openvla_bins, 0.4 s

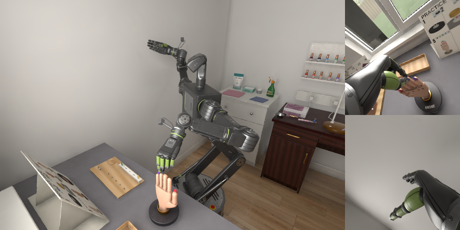R -131 -506 1373, -74 1 -67, -60 -46 66, 96, tips 15 -12 123, 21 106 124, 4 106 125, -13 107 122, -28 104 102. L -42 227 808, -14 95 27, 48 -17 86, 0, tips 17 -42 124, 20 -53 126, 7 -45 63, -11 -43 56, -22 -42 51. Base. Camera 789, 1 -91 -42

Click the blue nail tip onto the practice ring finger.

128 128 128 128 128 128 255 128 128 128 128 128 128 128 128 128 128 128 128 128 128 128 128 134 131 128 128 128 0 129 128 128 128 128 128 128 128 128 128 128 128 128 128 128 128 128 128
